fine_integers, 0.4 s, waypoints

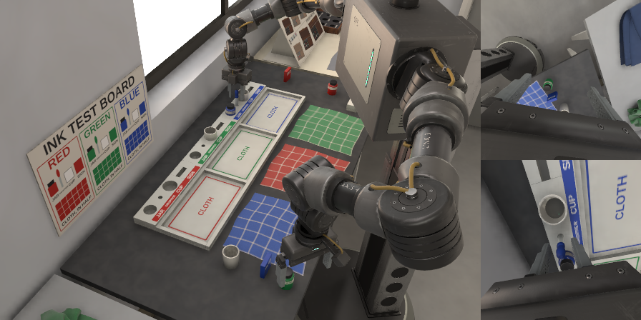R 391 -572 76, 0 0 -100, -86 51 0, 40. L 328 400 222, 0 0 -100, 94 33 0, 110. Base. Camera 535 998 1075, -8 -76 -65, -99 10 0
39055,-57165,7645,-15622,27249,-17,3983,32830,40042,22172,18131,25626,-18,11000,0,0,0

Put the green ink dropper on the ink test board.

39035,-57178,13008,-15647,27234,-35,3983,32800,40053,22174,18129,25623,-19,11000,1,-4,0
